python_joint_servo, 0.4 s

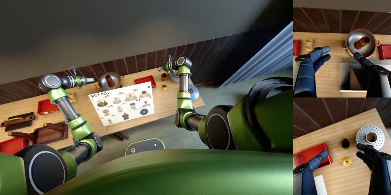R joints 16 15 91 44 -84 79, 656 -298 177, 47 -7 -88, -19 -98 -2, 71, tips 0 -45 145, 12 44 146, -12 44 146. L joints 19 11 115 50 -103 81, 593 286 290, 56 0 -83, 0 -100 0, 58, tips 0 38 146, 12 -37 147, -12 -37 147. Torso joints 722. Base. Camera 95 -13 907, 43 -10 -90, -22 -98 0
right.servo_j([0.280, 0.262, 1.593, 0.767, -1.460, 1.370])
right.gripper.move(0.071)
right.move_thumb(0.000, -0.045, 0.145)
right.move_index(0.012, 0.044, 0.146)
right.move_middle(-0.012, 0.044, 0.146)
left.servo_j([0.338, 0.196, 2.011, 0.873, -1.794, 1.407])
left.gripper.move(0.058)
left.move_thumb(0.000, 0.038, 0.146)
left.move_index(0.012, -0.037, 0.147)
left.move_middle(-0.012, -0.037, 0.147)
torso.move(0.722)
base.move(0.000, 0.000, 0.000)

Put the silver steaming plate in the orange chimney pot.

right.servo_j([0.403, 0.387, 1.283, 0.736, -1.298, 1.364])
right.gripper.move(0.072)
left.servo_j([0.461, 0.130, 2.190, 0.837, -1.788, 1.552])
left.move_thumb(0.000, 0.038, 0.145)
